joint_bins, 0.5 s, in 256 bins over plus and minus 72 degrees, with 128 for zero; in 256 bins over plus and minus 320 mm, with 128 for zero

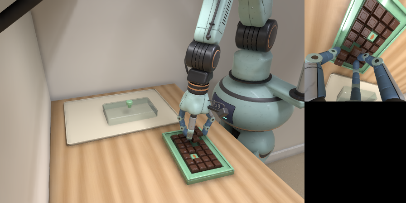R joints -27 25 128 -9 20 39, 341 178 48, 4 1 -100, 100 -7 4, 34, tips 0 -49 147, 10 8 148, -10 8 148. Torso joints 310. Base. Camera 670 684 484, -32 -82 -48, -94 35 2

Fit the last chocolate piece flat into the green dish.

127 130 128 122 125 135 34 128 128 128 128 128 128 128 128 128 128 128 128 128
